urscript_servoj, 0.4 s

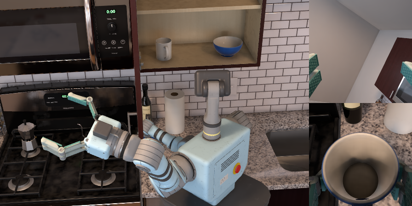R joints 43 -7 56 -42 -73 -123, 607 -281 99, 46 -54 -70, -76 -64 -1, 76. L joints 44 144 28 143 -70 -8, 31 619 887, 85 43 30, 28 -86 44, 120. Torso joints 486. Camera -732 1097 1435, 59 -63 -51, -74 -67 -3
servoj([0.7568, -0.1248, 0.9845, -0.7365, -1.2674, -2.1537]) # right
rq_move(94) # right
servoj([0.7672, 2.5053, 0.4806, 2.4896, -1.2246, -0.1417]) # left
rq_move(0) # left
set_torso([0.486])

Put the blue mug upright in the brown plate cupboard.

servoj([0.7110, -0.1542, 1.4334, -0.7634, -1.5948, -2.3915]) # right
rq_move(115) # right
servoj([0.7665, 2.5053, 0.4767, 2.4913, -1.2274, -0.1440]) # left
